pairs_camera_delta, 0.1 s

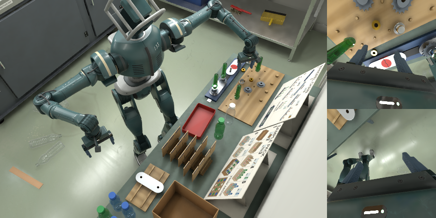R -293 184 1322, 6 60 80, -83 47 -29, 110. L 505 -255 1742, 6 59 80, -97 23 -10, 74. Base. Camera 1350, -6 -60 -80

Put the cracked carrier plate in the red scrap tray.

R: position x=+0 y=+0 z=+0 | L: position x=-17 y=-17 z=+9 rotation rx=+1.2 ry=+9.2 rz=+13.1 | base forward=+0 left=+0 turn_left=+0.0
